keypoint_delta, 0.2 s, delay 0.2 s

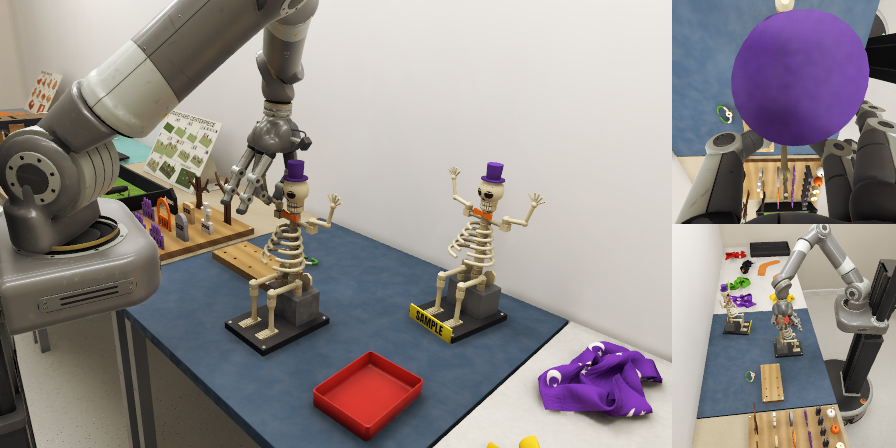R -123 352 1055, -5 100 1, -73 -4 -68, 4, tips 0 -15 175, 30 99 175, 0 12 177, -30 99 175. Base. Camera 636, 2 37 93, 100 -5 0

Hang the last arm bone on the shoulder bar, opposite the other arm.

R501498500496499497502499503t500512495i500500500m500482492r500500500 B500500500
